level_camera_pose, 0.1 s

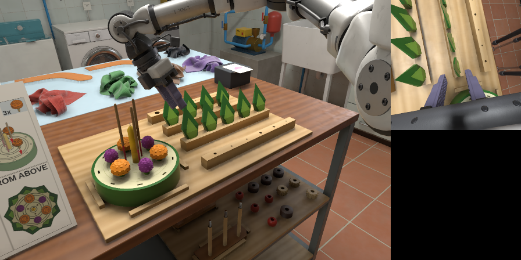R -58 297 663, 48 88 -2, 56 -32 -77, 36. Base. Camera 1273, -2 50 87, 100 3 0
R485574416548588498556468423036 B500500500

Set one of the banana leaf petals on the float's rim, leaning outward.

R487576416547588498555468423023
